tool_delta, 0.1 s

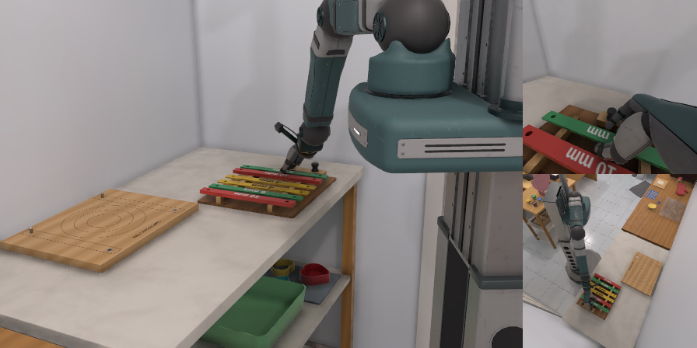R 57 550 1679, -53 80 27, 44 -2 90, 17, tips 15 24 124, 15 69 126, 6 44 74. Base. Camera 587, -1 32 95, 100 2 0

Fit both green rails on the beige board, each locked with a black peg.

R498500503500500500499t500500500i500500500m500500500 B500500500
